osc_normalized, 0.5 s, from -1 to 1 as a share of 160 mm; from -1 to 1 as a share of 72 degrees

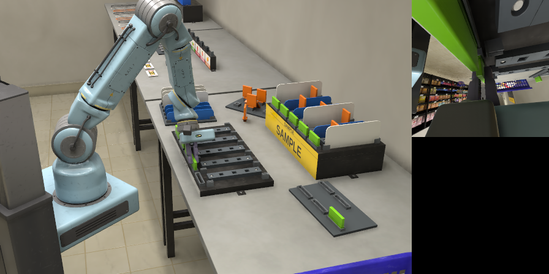R 355 -162 49, -28 -42 -86, 84 -55 0, 7. Base. Camera -619 -1114 765, 67 61 -42, 67 -74 -1

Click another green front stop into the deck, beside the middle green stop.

[-0.010, 0.008, -0.012, 0.003, -0.003, -0.003, 0.45, 0.000, 0.000, 0.000]
